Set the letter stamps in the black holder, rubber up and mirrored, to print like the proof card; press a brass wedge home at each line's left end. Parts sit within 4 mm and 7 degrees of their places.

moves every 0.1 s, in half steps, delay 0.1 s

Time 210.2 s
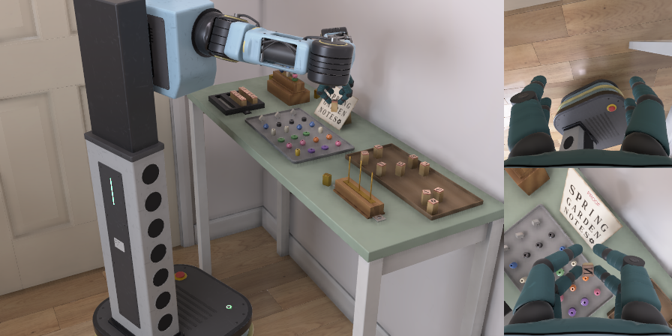C528 R558674684510588546598500479013t519485631i519515631m481515631r481484631e545616583 L389793741500600500595500530112t519566631i519434631m481434631r481566631e377663743

R368498590502464500500e546526602
R365498587502466502500e540534609
R365498585502466502500e533534620
R364498581502466502500e524530626
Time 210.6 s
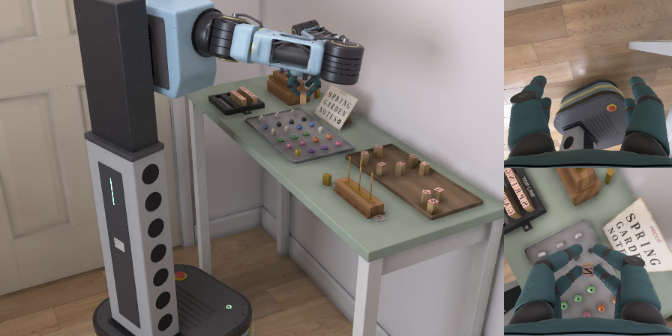C528 R535674700500588547600500500013t519485631i519515631m481515631r481484631e553621600 L389793741500600500595500530112t519566631i519434631m481434631r481566631e376663743

R363500577500466500500
R359498574502466500500
R358500572502466500500m500496499
R356504569502466500500
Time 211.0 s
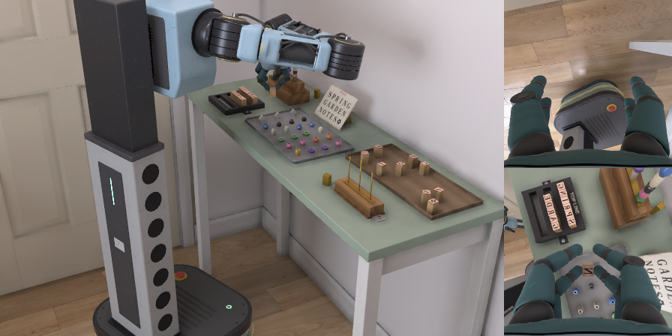C528 R512674714490588546598500520013t519485631i519515631m481515631r481484631e556626623 L389793741500600500595500530112t519566631i519434631m481434631r481566631e376663743

R361514564502466502500r500505500e463524633
R380534552502472502500e461526606
R408552537502478502500
R447560519502486500500
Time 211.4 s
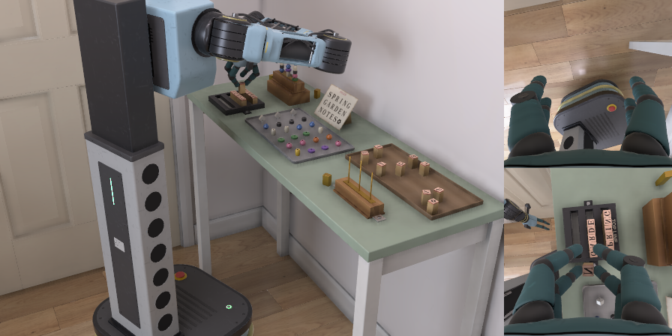C528 R488676726481588543592501539013t519485631i519515631m481516631r481485632e551631646 L389793741500600500595500530112t519566631i519434631m481434631r481566631e376663743

R476554507r500505498
R496538499
hold
Rm500495499
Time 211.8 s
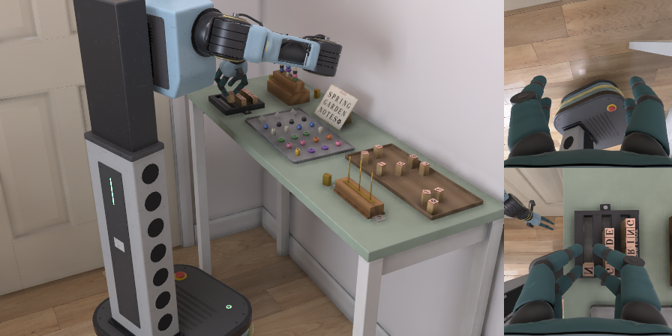C528 R481685728479588542590500544013t519485631i519515631m481516631r481485632e547635651 L389793741500600500595500530112t519566631i519434631m481434631r481566631e376663743

R500500498r500504498
Rm500495498
hold
Rm500494498r500504498
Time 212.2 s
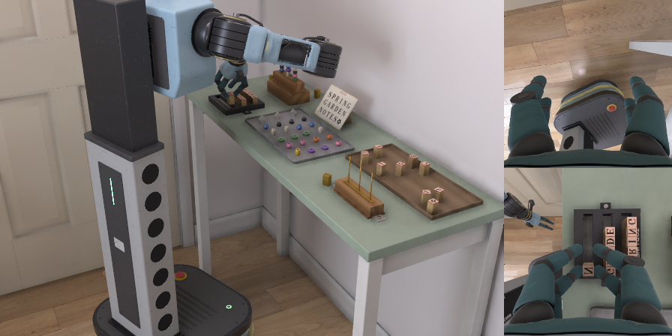C528 R481686728479588542590500544013t519485631i519515631m481516631r481485631e547636651 L389793741500600500595500530112t519566631i519434631m481434631r481566631e376663743

R501498496
R503500495
Rr500505498
hold
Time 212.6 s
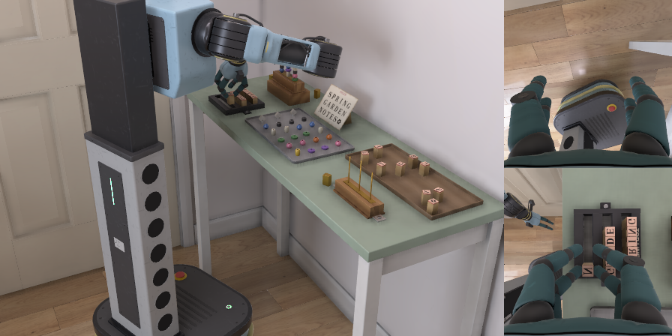C528 R481686728479588543590500544013t519485631i519515631m481515631r481484631e547636651 L389793741500600500595500530112t519566631i519434631m481434631r481566631e376663743

hold
R500498498
hold
R500502498
R501508496
R499514496r500506498
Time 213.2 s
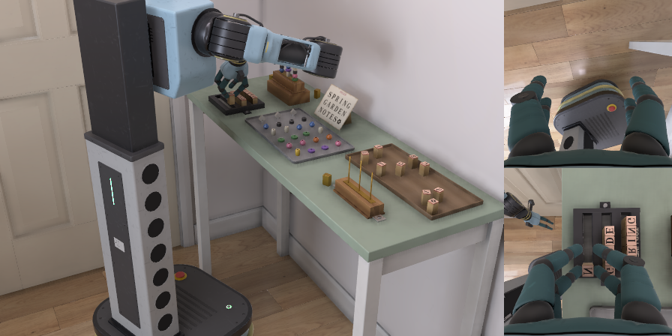C528 R481686728479588543590500544013t519485631i519515631m481515631r481484631e547636650 L389793741500600500595500530112t519566631i519434631m481434631r481566631e376663743

R501516496
R501514496m500495498
R501512494
R502510492
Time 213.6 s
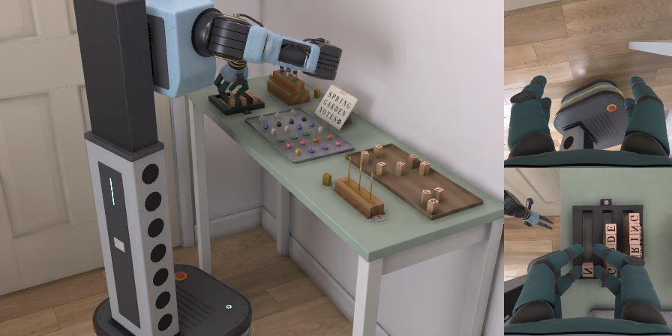C528 R481689728479588543590500544013t519485631i519515631m481515631r481485631e547637650 L389793741500600500595500530112t519566631i519434631m481434631r481566631e376663743

R502508492
R502506492
R501506496
R500506498m500495499r500506499
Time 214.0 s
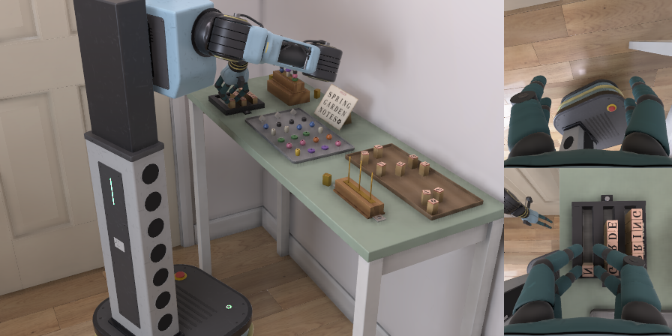C528 R482691727479588543590500544013t519485631i519515631m481515631r481485631e547638649 L389793741500600500595500530112t519566631i519434631m481434631r481566631e376663743

R500504498
hold
Rr500506498
hold
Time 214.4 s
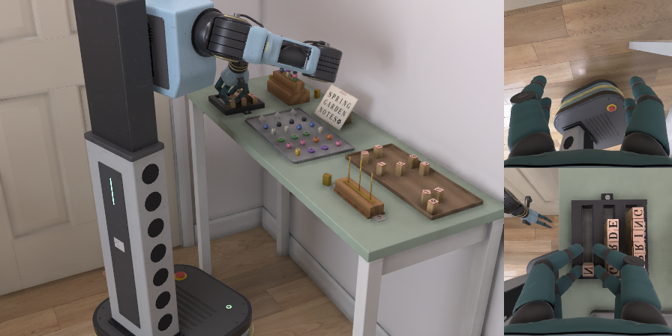C528 R482692727479588543590500544013t519485631i519515631m481515631r481485631e547638649 L389793741500600500595500530112t519566631i519434631m481434631r481566631e376663743

Rm500495498
Rt500498500i500502500m500497498r500504498
hold
Rr500503498
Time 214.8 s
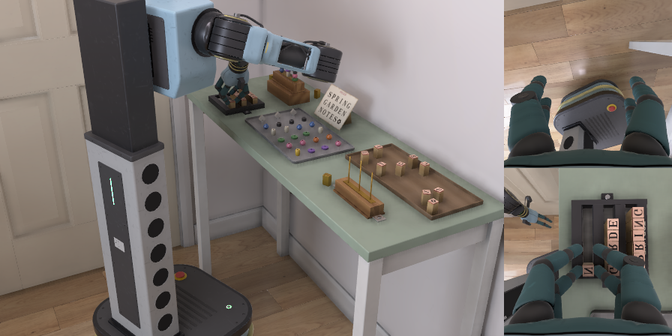C528 R482692727479588543590500544014t519485631i519515631m481516631r481485631e547638649 L389793741500600500595500530112t519566631i519434631m481434631r481566631e376663743

hold
Rt500497500i500504500m500501499r500499499
Rm500502499r500498499
Rt500497500m500502499r500497499
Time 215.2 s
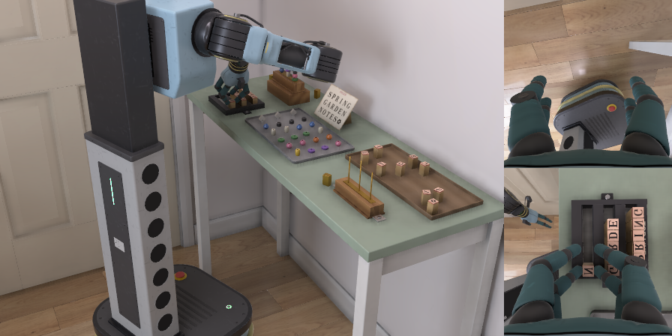C528 R482692727479588543590501544018t519483631i519517631m481516631r481484630e547638649 L389793741500600500595500530112t519566631i519434631m481434631r481566631e376663743

Rm500502500r500497500
Rm500502501r500497501
Rm500502501
R501486496
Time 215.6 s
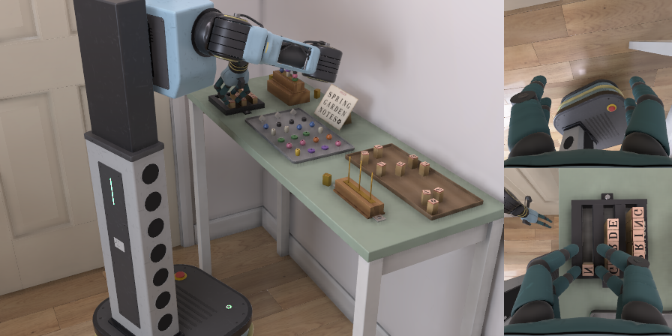C528 R482692727479588543590500544024t519480631i519520631m481519630r481481630e547638649 L389793741500600500595500530112t519566631i519434631m481434631r481566631e376663743

R501464496
R514444481500486500500
R538434455500464500500e538448449
R569442425500438500500
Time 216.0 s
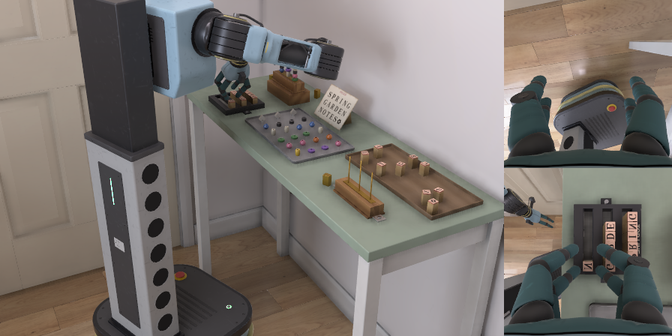C528 R483685726477588542588500548024t519480631i519520631m481519631r481480631e548636648 L389793741500600500595500530112t519566631i519434631m481434631r481566631e376663743

R591460403500418500500
R604478389498406502500
R607490384498400502500
R609496382498398502500
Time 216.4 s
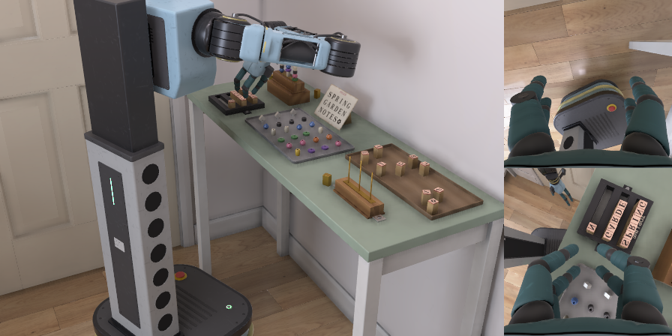C528 R498679709461588527557500582024t519480631i519520631m481520631r481480631e555628630 L389793741500600500595500530112t519566631i519434631m481434631r481566631e376663743

R610498380500396502500
R610500379498398502500
R612500379498398500500
R614500379498398500500e497480458
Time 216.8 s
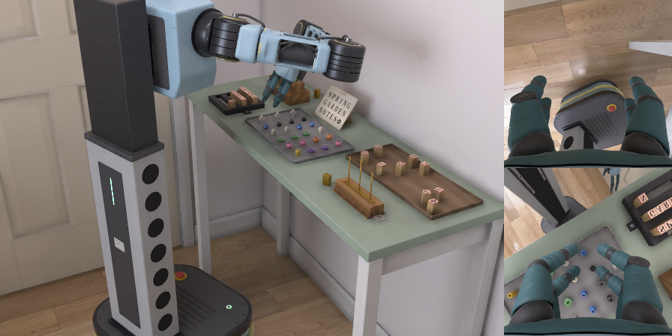C528 R517679689453588501501499600025t519480631i519520631m481520631r481480631e556625614 L389793741500600500595500530112t519566631i519434631m481434631r481566631e376663743

R616500380498396500500e497478467
R618500378496398499500
R618498378496398499500
R618498380497398497500
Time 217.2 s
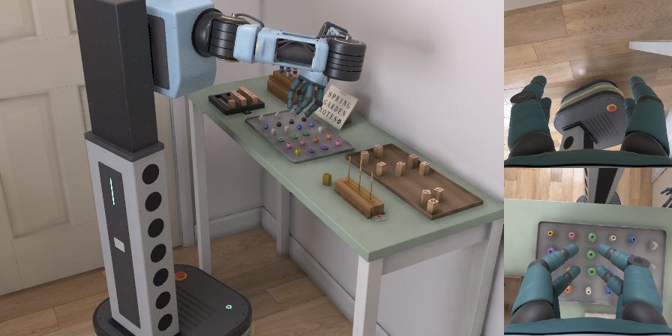C528 R537679668461588475444499583025t519480631i519520631m481520631r481480631e555621607 L389793741500600500595500530112t519566631i519434631m481434631r481566631e376663743

R618498382497396497500
R619500383497398497500
R621500383497398497500
R621500383498398498500
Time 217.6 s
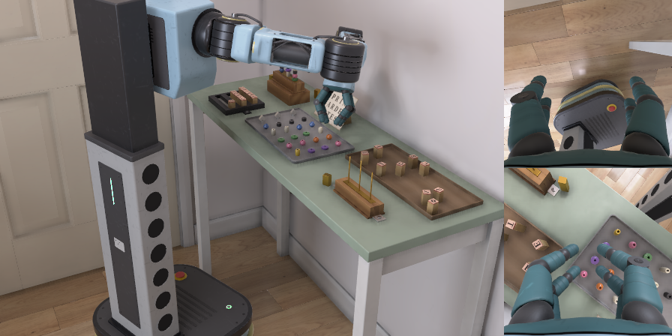C528 R558679648482589457407499537025t519480631i519520631m481520631r481480631e552619598 L389793741500600500595500530112t519566631i519434631m481434631r481566631e376663743

R621498385498398498500
R621498387497396497500
R620500389497396497500
R615506394497402495500
